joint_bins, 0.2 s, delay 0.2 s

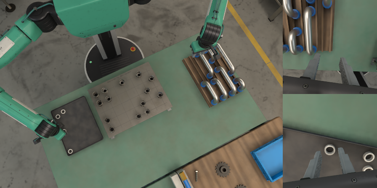R joints 90 62 -106 99 -93 74 -83, 570 -392 897, -1 -1 -100, -86 -52 1, 35. L joints 102 84 -91 121 97 -99 37, 434 441 1077, 0 0 -100, 0 -100 0, 42. Torso joints 656. Base. Camera 784 20 2081, -23 7 -97, 32 95 -1

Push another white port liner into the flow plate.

126 127 128 127 127 126 128 82 128 128 128 128 128 128 128 97 128 128 128 128
